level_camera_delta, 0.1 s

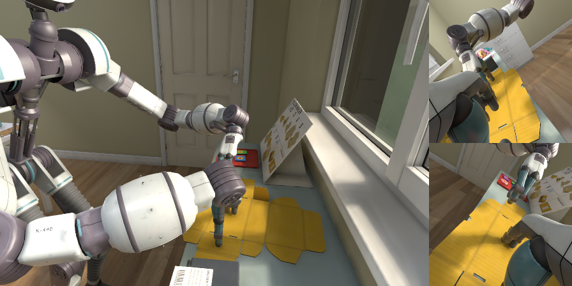R 39 526 621, 2 100 2, 26 -3 97, 119, tips 22 -13 150, 30 130 154, 6 131 154. L 47 492 836, -1 98 -21, 16 21 96, 37, tips 23 -18 142, 23 -98 144, 8 -54 93. Base. Camera 1346, 1 39 92, 100 -1 0

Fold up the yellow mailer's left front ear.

R499520500497501503489t501505501i500500500m498499503 L480521513500509501499t499500500i500499500m500500500 B500500500
